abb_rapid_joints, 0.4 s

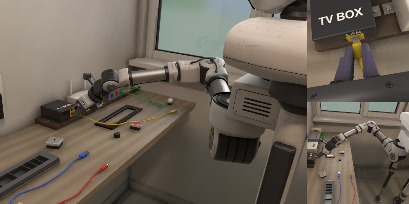R joints 63 104 -98 103 -108 46 48, 880 -87 52, 67 7 -74, 10 -99 1, 14. Torso joints 513. Base. Camera 78 659 519, 49 -80 -35, -83 -55 8
MoveAbsJ [62.7,104.4,-98.2,103.4,-108.3,45.8,47.6], vmax, fine, tool0;
g_MoveTo 14.2;
Set_torso [513.3];
Set_base [0.0,0.0,0.0];

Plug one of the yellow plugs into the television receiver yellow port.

MoveAbsJ [60.3,103.5,-98.6,99.7,-108.3,45.2,46.3], vmax, fine, tool0;
g_MoveTo 0.2;
Set_base [-0.1,0.0,0.0];
